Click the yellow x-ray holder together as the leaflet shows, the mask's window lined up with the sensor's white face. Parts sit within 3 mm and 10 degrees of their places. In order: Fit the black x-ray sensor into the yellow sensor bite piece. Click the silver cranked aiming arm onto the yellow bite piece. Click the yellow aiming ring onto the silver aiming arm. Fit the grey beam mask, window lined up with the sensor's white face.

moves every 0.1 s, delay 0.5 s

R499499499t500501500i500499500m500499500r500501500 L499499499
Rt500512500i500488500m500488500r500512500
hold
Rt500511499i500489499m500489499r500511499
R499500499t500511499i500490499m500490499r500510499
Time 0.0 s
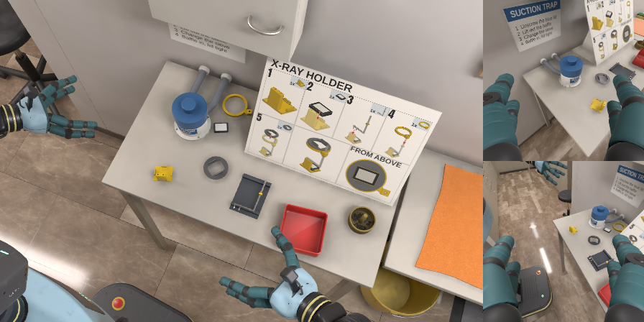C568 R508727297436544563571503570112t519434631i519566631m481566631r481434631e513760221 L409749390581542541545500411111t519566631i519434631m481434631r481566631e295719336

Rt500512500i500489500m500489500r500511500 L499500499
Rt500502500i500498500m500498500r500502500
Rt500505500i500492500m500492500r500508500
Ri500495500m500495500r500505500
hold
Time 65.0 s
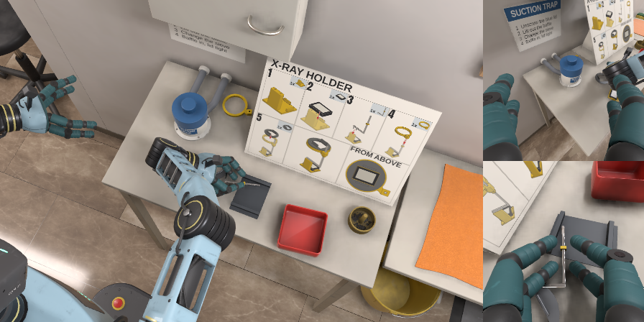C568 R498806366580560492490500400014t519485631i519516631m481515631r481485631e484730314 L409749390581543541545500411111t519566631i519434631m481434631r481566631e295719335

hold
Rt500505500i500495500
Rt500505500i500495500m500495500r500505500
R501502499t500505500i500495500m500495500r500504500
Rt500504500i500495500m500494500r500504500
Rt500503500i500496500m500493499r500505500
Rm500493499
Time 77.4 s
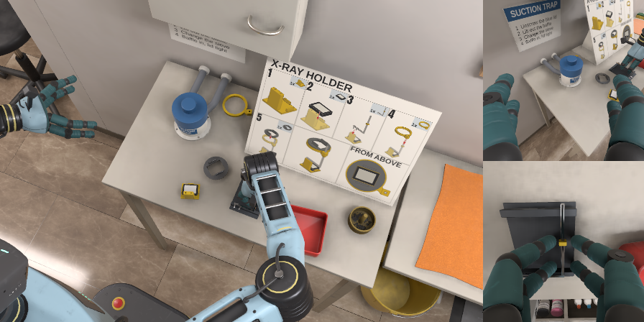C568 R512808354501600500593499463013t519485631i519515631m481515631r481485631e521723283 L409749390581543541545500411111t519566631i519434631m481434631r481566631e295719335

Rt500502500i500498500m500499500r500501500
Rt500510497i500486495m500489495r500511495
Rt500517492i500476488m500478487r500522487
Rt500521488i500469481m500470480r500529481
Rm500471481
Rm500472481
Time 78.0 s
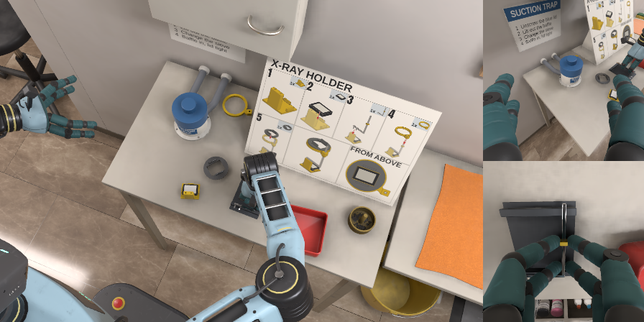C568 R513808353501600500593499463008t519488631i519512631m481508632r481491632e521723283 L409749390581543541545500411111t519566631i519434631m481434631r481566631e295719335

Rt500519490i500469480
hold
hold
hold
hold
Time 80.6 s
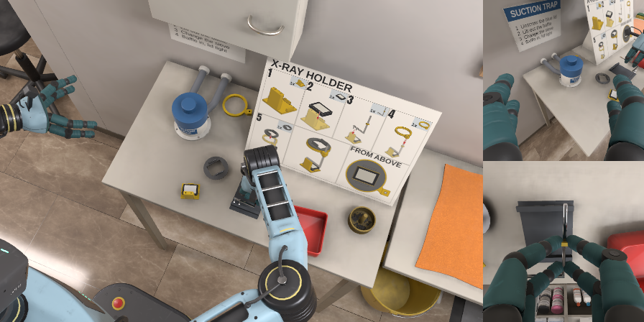C568 R512798354500600502593500463002t519492630i519510631m481507630r481493630e521719281 L409749390581543541545500411111t519566631i519434631m481434631r481566631e295719335

R489487517522488508500
R488489515522489508500
R488490514523490508500
R487491513523491507500
R486491511524491507500t500518491
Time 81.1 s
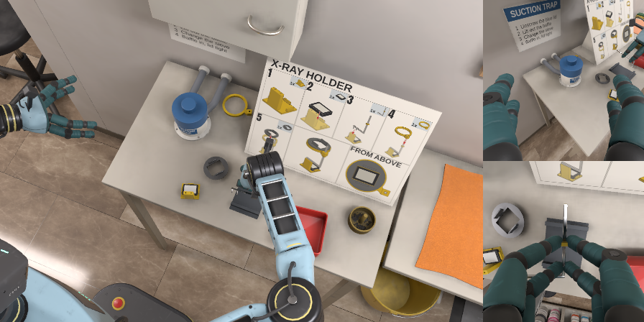C568 R510791361493596526597513478002t519492630i519510631m481507630r481493630e525719274 L409749390581543541545500411111t519566631i519434631m481434631r481566631e295719335

R485492509524492506500
R484493508525494505500
R483494506526495504500
R481495505526497503500
R481495503526499502500e502508486
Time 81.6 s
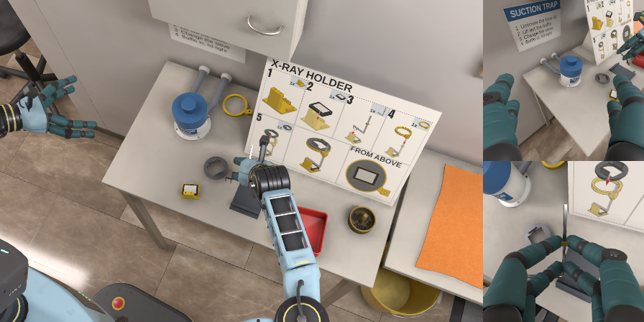C568 R505787368478583551596526498002t519492630i519510631m481507630r481493630e527723267 L409749390581543541545500411111t519566631i519434631m481434631r481566631e295719335

R479496501525500501500e500508490
R477497498522500500500e500518488
R475497496519500499500e497536485
R477497495517502498500e494548480
R478498493516504496500e488559477
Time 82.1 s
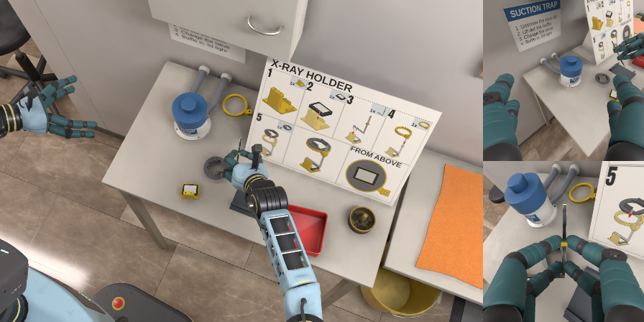C568 R498784372469561573594529515002t519492630i519510631m481507630r481493630e529729259 L409749390581543541545500411111t519566631i519434631m481434631r481566631e295719335

R477497492517506494500e479570475
R475497490517508492500e464584470
R474498487516511491500e439601466
R476500483514514489500e405612462
R478506479510518490500e363612461
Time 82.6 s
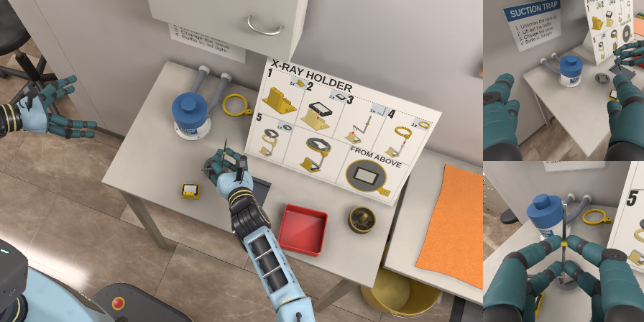C568 R489783372471539587595523522003t519492630i519510631m481507630r481493630e528738254 L409749390581543541545500411111t519566631i519434631m481434631r481566631e295719336

R481512476506520491500e322592467
R486517477502521495500e314557479
R492518482499519499500e338522493
R496515489498514502500e386500502
Re434494506
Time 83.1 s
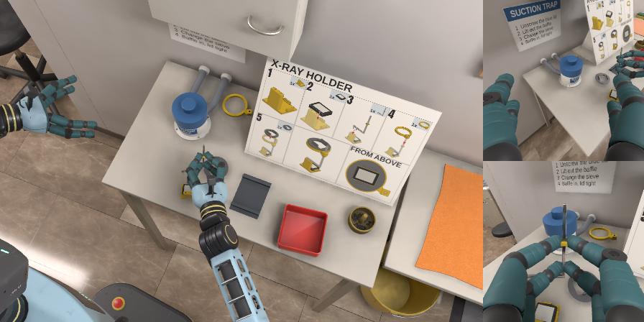C568 R477781368482522596598509516003t519491630i519510631m481507630r481493630e513770244 L409749390581543541545500411111t519566631i519434631m481434631r481566631e295719336

hold
hold
R500499499500501500500
hold
hold
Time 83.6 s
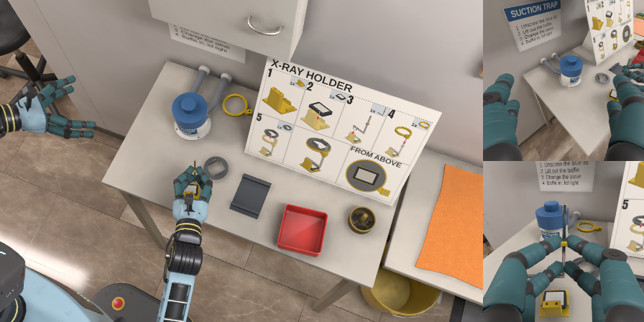C568 R473786362506520598600504493003t519491630i519510631m481507630r481493630e454793236 L409749390581542541545500411111t519566631i519434631m481434631r481566631e295719336

hold
R506501493500499498500e505500495
R512503488500499496500e508500490
R515506485500498494500e511499486
R514508486501498495500e510499487
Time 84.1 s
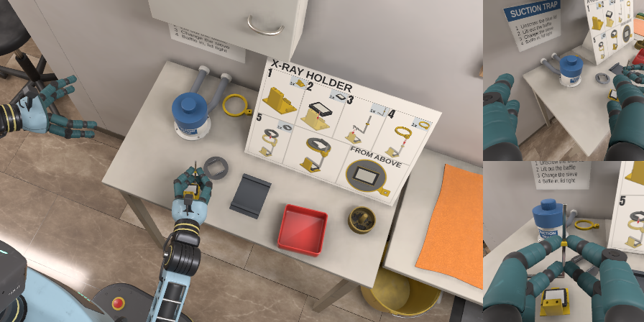C568 R473787362508521597599505491003t519491630i519510631m481507630r481493630e446792237 L409749390581543541545500411111t519566631i519434631m481434631r481566631e295719336

R510509490501498495500e508499490
R507509493e504499493
R504506496
R502503497500500499500
R501501498
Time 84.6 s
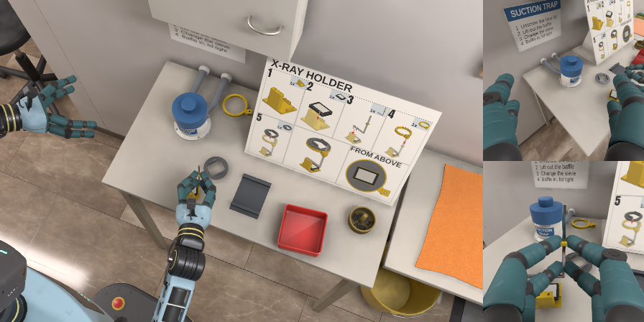C568 R476788359508521598600501492003t519491630i519510631m481507630r481493630e447792235 L409749390581543541545500411111t519566631i519434631m481434631r481566631e295719336

hold
hold
R501500499
R501501499500500499500
R501502499
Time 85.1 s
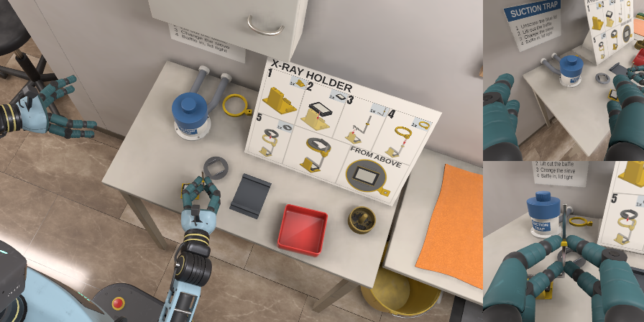C568 R478791357507520598600497493003t519491630i519510631m481507630r481493630e449792232 L409749390581543541545500411111t519566631i519434631m481434631r481566631e295719336

R500503499
R500502499501500500500
R500502498503500500500
R500501497507500500500
R500502495511500500500
R500503494515500500500
R501504492516500499500
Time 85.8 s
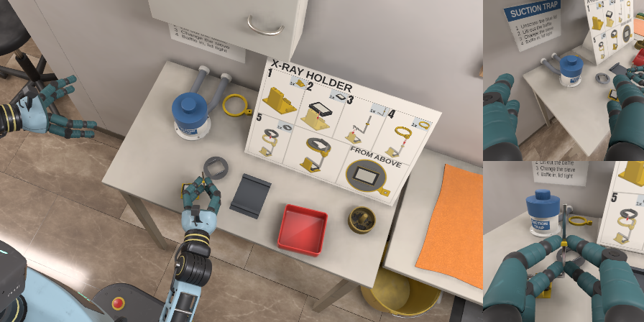C568 R478792357507520598600496493003t519491630i519510631m481507630r481493630e450792231 L409749390581543541545500411111t519566631i519434631m481434631r481566631e295719336

R502504493513500499500
hold
R501501497
hold
hold
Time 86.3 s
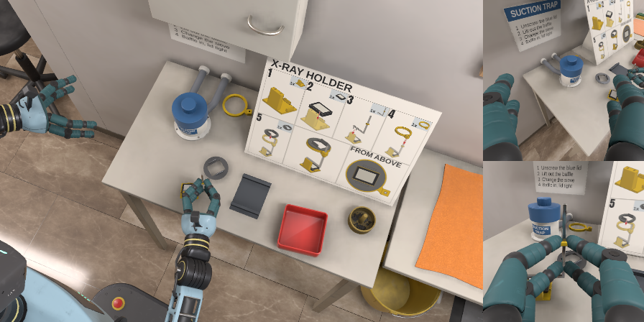C568 R478792356507508599600497493003t519491630i519510631m481507630r481493630e456791228 L409749390581543541545500411111t519566631i519434631m481434631r481566631e295719336

hold
R500501499
R500503499
R500503499
hold
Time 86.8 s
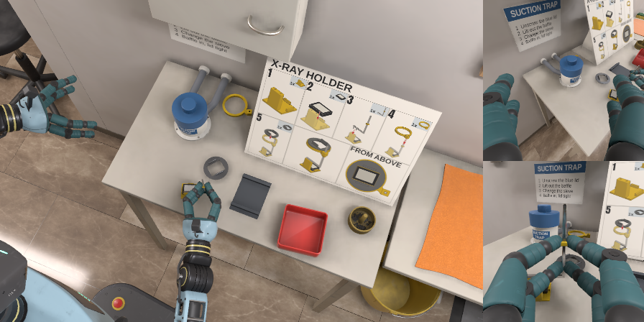C568 R478793355507499600600496493003t519491630i519510631m481507630r481493630e466790224 L409749390581543541545500411111t519566631i519434631m481434631r481566631e295719336

Rm500471480
hold
hold
Rt500509496i500483492m500484492r500515493
Rt499500500i500499500m500501500r500501500
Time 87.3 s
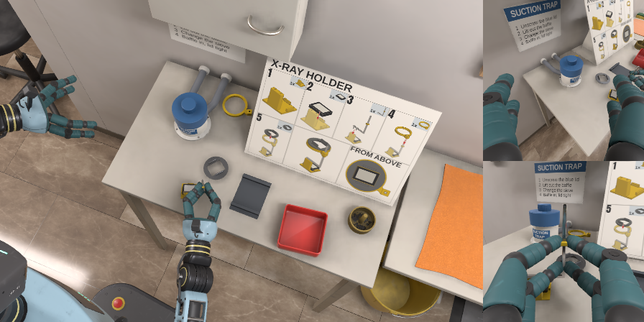C568 R478793355507499600600496493003t519491630i519510631m481507630r481493630e467790224 L409749390581543541545500411111t519566631i519434631m481434631r481566631e295719336

Rt500498500i500502500m500502500r500498500
Rt500496500i500504500m500504500r500496500
Rt500495499i500505499m500507499r500494499
Rt500495500m500507500r500494500
Ri500502500m500505500
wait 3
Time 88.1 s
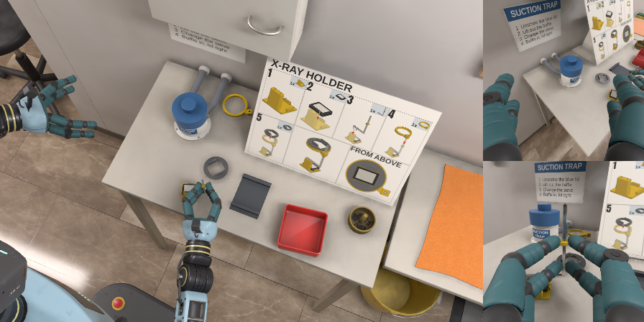C568 R478794355507499600600496493010t518488631i519514631m481510631r481489631e467790224 L409749390581543541545500411111t519566631i519434631m481434631r481566631e295719336

R499500496
R497499490
R494499483
R490498476
R486498471499500501500
R481497468496500501500
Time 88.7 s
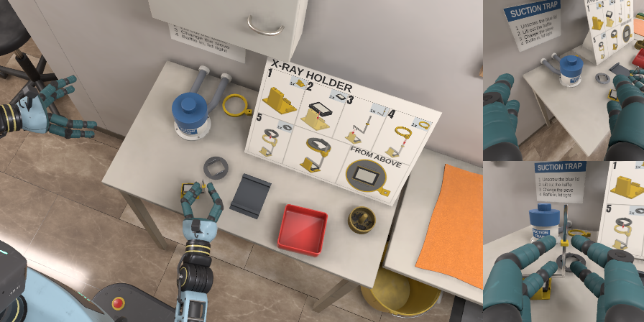C568 R478793355507499600600496493017t518484631i519517631m481516631r481484631e467790224 L409749390581543541545500411111t519566631i519434631m481434631r481566631e295719336

R477496475492499501500
R475494490487498502500
R480494507484498502500
R489495522483498502500
R497497528484498502500
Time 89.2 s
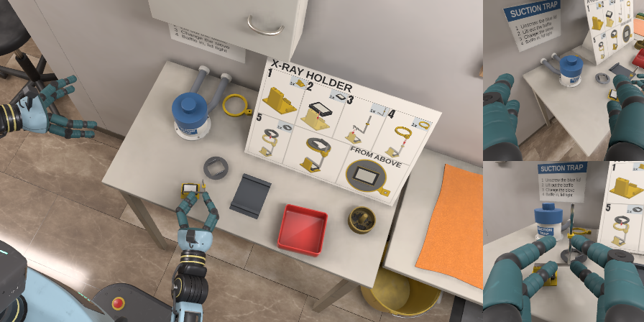C568 R475793347507500600600497493017t518484631i519517631m481516631r481484631e465787218 L409749390581543541545500411111t519566631i519434631m481434631r481566631e295719336

R502499529485498502500e475513550
R504500525487498502500e491513542
R504501520489499501500e502511533
R503501513493499501500e504508523
R502500507e503504513
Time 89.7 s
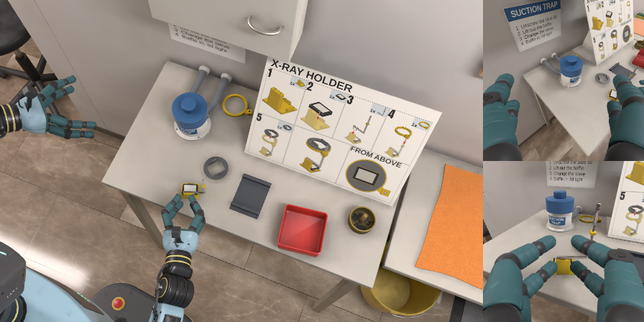C568 R467792347505518598600498495017t518484631i519517631m481516631r481484631e445785218 L409749390581542541546500411111t519566631i519434631m481434631r481566631e295719336

Re501502506
R501499500499500500500
hold
hold
hold
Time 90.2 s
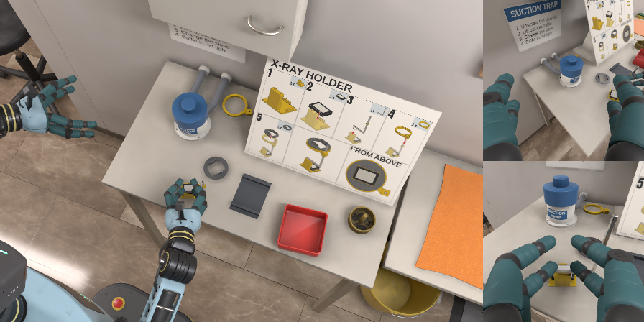C568 R468793356503533594600499497017t518484631i519517631m481516631r481484631e439790234 L409749390581543541546500411111t519566631i519434631m481434631r481566631e295719336

Rt500504500i500495500m500496500r500504500
hold
Rt500504500i500495500m500496500r500504500
Rt500504500i500496500m500496500r500504500
Rt500506498i500490496m500491497r500509497
Rt500502500i500498500m500498500r500502500
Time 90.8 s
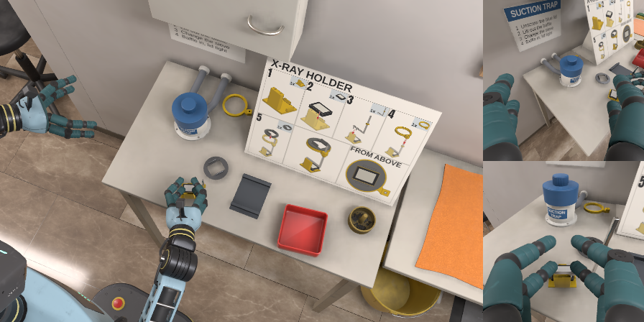C568 R468793357503534594600499498017t518484631i519517631m481516631r481484631e439790235 L409749390581543541546500411111t519566631i519434631m481434631r481566631e295719336

Rt500506498i500489496m500490496r500510496
Rt500498501i500502501m500502501r500498501
Rt500498501i500503501
hold
R500500499501500500500m500501501r500498501
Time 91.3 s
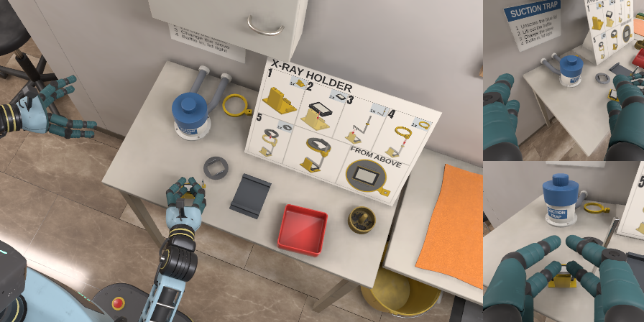C568 R468793357502534594600499498000t518492630i519507630m481508630r481493630e439790235 L409749390581543541545500411111t519566631i519434631m481434631r481566631e295719336

R500501498505498500500
R500503496509496500500
R501503496509496500500
R502503496
R502502498
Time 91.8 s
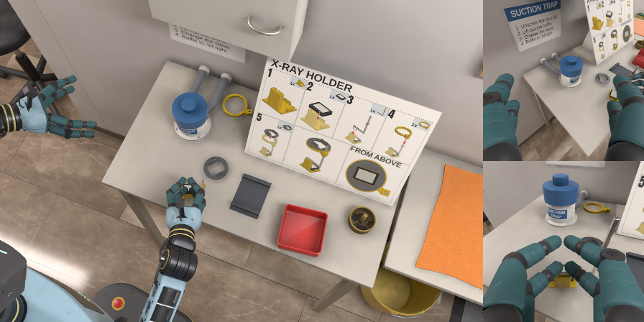C568 R468793357503534594600499498002t518490631i519508631m481509630r481491630e439790235 L409749390581543541545500411111t519566631i519434631m481434631r481566631e295719336

R500503499
R500505500
R500507499
R501509500
R501510500
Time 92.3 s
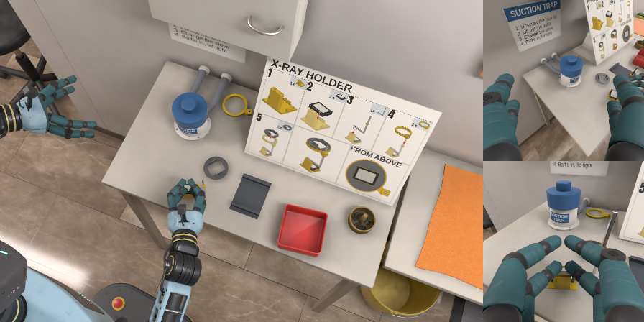C568 R468793356499526597600499501002t518490631i519509631m481510631r481491631e446791231 L409749390581543541545500411111t519566631i519434631m481434631r481566631e295719336

R501512501
R500514501
R501514501
hold
R501509501
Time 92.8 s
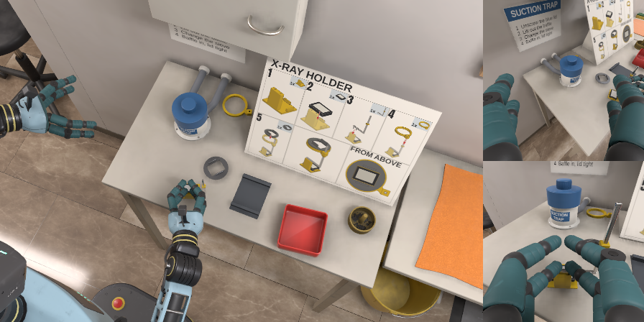C568 R468795356499525597600499501002t518490631i519509631m481509631r481491631e447791230 L409749390581542541545500411111t519566631i519434631m481434631r481566631e295719336

R501505500
R501500499r500498501
R501496498
R501492498m500501501
R501488498r500498501
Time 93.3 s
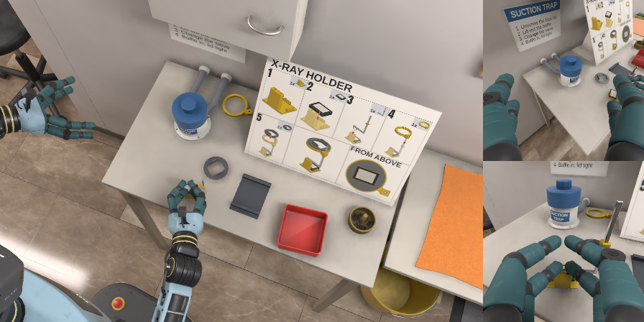C568 R468796356499524597600499501002t518490631i519509631m481509631r481491630e448791230 L408749389581542541545500411111t519566631i519434631m481434631r481566631e295719336

R501483498r500499501
R500482498
R500486499m500499499r500501499
Rr500501499
R501497499
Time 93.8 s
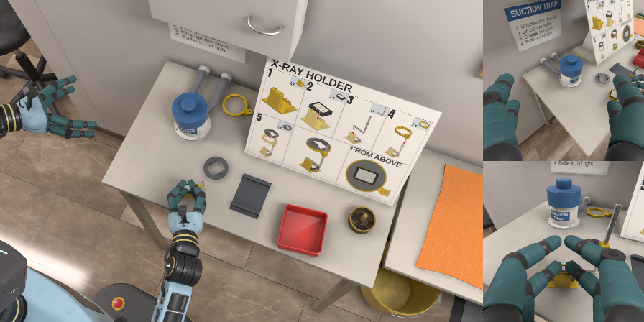C568 R468794356499526597600499501002t518490631i519509631m481510632r481490631e447791231 L409749390581543541545500411111t519566631i519434631m481434631r481566631e295719336

hold
hold
hold
R500505498
R500509498
